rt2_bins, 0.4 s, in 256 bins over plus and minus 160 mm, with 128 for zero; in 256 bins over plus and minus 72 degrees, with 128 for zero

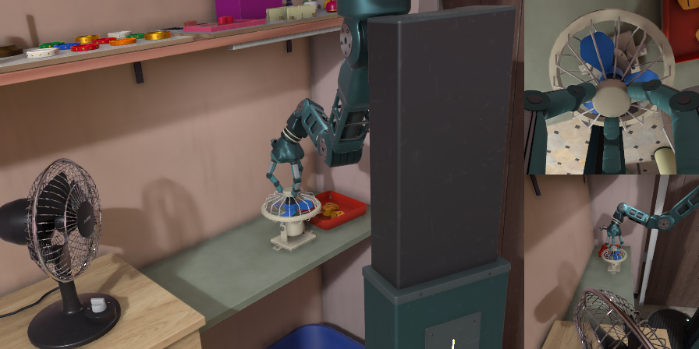R 578 -2 959, 0 0 -100, -45 -89 -1, 40, tips 0 -28 152, 25 14 152, -25 14 152. Base. Camera -799 524 1549, 89 -29 -34, -33 -94 -9

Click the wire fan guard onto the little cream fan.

0 125 128 145 129 124 126 116 128 111 129 142 137 129 114 136 129 128 128 128
